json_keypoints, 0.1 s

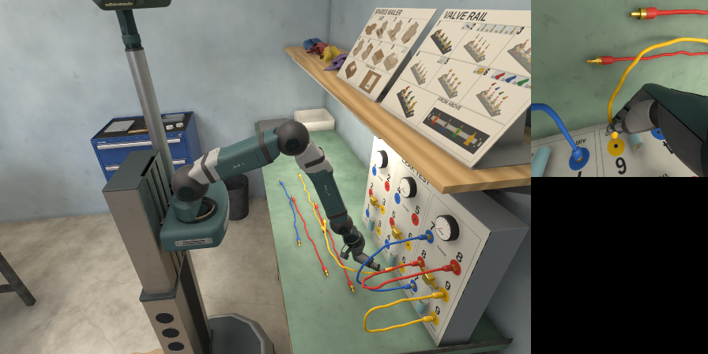R 672 -90 76, 75 -50 -43, -7 58 -81, 0, tips 17 36 127, 16 52 126, 6 46 63. Base. Camera 264 -769 909, 3 86 -52, 100 -7 -6
{"arm": {"points": [581.7, -29.8, 127.6, 672.5, -96.2, 84.6, 671.2, -84.5, 68.4], "thumb": [16.6, 35.9, 126.8], "index": [16.5, 52.2, 125.8], "middle": [6.0, 45.6, 62.7]}, "base": [0.0, 0.0, 0.000]}

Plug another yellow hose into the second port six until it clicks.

{"arm": {"points": [590.0, -24.4, 131.0, 678.3, -93.8, 87.4, 677.9, -81.2, 71.5], "thumb": [16.8, 63.9, 116.8], "index": [20.5, 30.6, 116.7], "middle": [6.1, 45.2, 62.1]}, "base": [0.1, 0.0, 0.000]}
